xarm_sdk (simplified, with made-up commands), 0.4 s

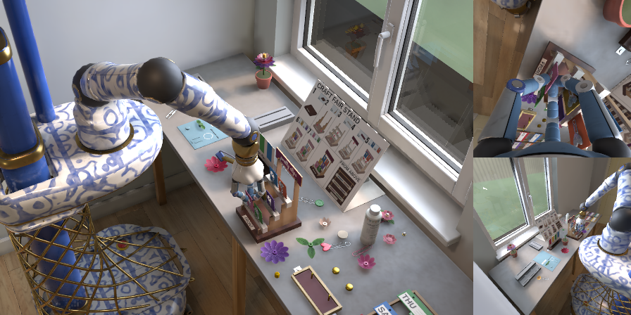R 371 -266 101, 8 0 -100, 100 -4 8, 4, tips 0 -13 147, 7 5 145, -6 5 146. Base. Camera -213 -1244 1320, 35 64 -69, 88 -48 0
arm.set_servo_cartesian([370.9, -265.8, 101.0, 175.2, -0.1, 87.9])
arm.set_gripper_position(21)
arm.move_thumb(0.0, -12.8, 146.8)
arm.move_index(6.8, 5.1, 145.3)
arm.move_middle(-6.2, 5.1, 145.6)
base.move(0.0, 0.0, 0.0)

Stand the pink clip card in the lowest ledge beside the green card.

arm.set_servo_cartesian([373.7, -266.5, 95.0, 175.2, -0.1, 87.9])
arm.set_gripper_position(0)
arm.move_thumb(0.0, -6.8, 144.0)
arm.move_index(3.8, 2.0, 143.2)
arm.move_middle(-3.2, 2.1, 143.5)
base.move(0.1, 0.1, 0.0)
